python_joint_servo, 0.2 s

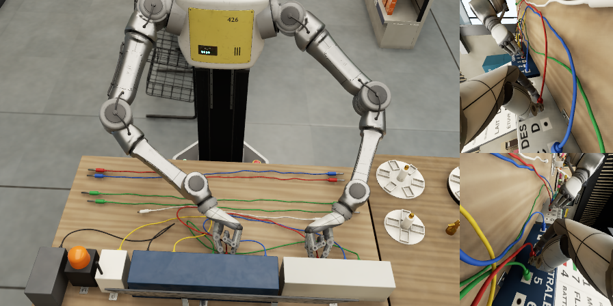R joints 60 26 -84 72 -6 -18 16, 778 52 51, 83 0 -56, 1 100 0, 1, tips 16 37 134, 18 60 136, 7 49 68, -12 47 60. L joints 43 56 -66 66 -16 22 15, 780 326 52, 83 -1 -56, 1 100 -1, 0, tips 17 -38 133, 19 -61 134, 7 -49 67, -11 -47 60. Torso joints 752. Base. Camera 1385 49 1246, -65 0 -76, -3 100 3
right.servo_j([1.052, 0.454, -1.470, 1.253, -0.098, -0.308, 0.287])
right.gripper.move(0.001)
right.move_thumb(0.016, 0.037, 0.134)
right.move_index(0.018, 0.060, 0.136)
right.move_middle(0.007, 0.049, 0.068)
right.move_ring(-0.012, 0.047, 0.060)
left.servo_j([0.754, 0.976, -1.155, 1.157, -0.278, 0.384, 0.258])
left.gripper.move(0.000)
left.move_thumb(0.017, -0.038, 0.133)
left.move_index(0.019, -0.061, 0.134)
left.move_middle(0.007, -0.049, 0.067)
left.move_ring(-0.011, -0.047, 0.060)
torso.move(0.752)
base.move(0.000, 0.000, 0.000)

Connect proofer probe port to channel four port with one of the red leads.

right.servo_j([1.045, 0.455, -1.463, 1.257, -0.107, -0.315, 0.283])
right.gripper.move(0.000)
right.move_thumb(0.019, 0.065, 0.123)
right.move_index(0.022, 0.034, 0.123)
right.move_ring(-0.011, 0.046, 0.060)
left.servo_j([0.744, 0.975, -1.143, 1.160, -0.277, 0.379, 0.248])
left.move_thumb(0.020, -0.063, 0.123)
left.move_index(0.022, -0.038, 0.123)
left.move_ring(-0.011, -0.046, 0.060)
base.move(0.001, 0.000, -0.001)
